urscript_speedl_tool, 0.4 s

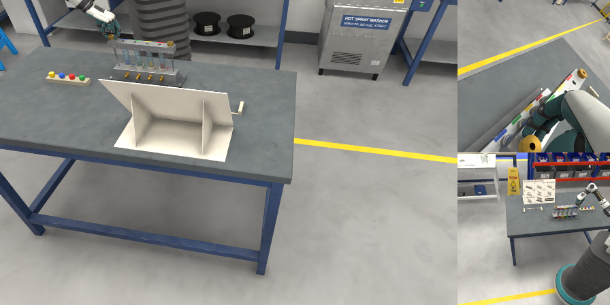R -510 616 1318, 0 100 0, 99 0 14, 19, tips 15 30 124, 24 63 125, 7 65 125, -10 43 56, -22 42 51. Base. Camera 1663, 1 71 70, 100 -1 0

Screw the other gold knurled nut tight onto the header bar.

speedl(in_tool([0.002, 0.003, 0.000, 0.01, 0.00, 1.57]), a=5)
rq_move(245)
set_thumb([0.000, 0.000, 0.000])
set_index([0.000, 0.000, 0.000])
set_middle([0.000, 0.000, 0.000])
set_ring([0.000, 0.000, 0.000])
set_little([0.000, 0.000, 0.000])
set_base([0.000, 0.000, 0.000])
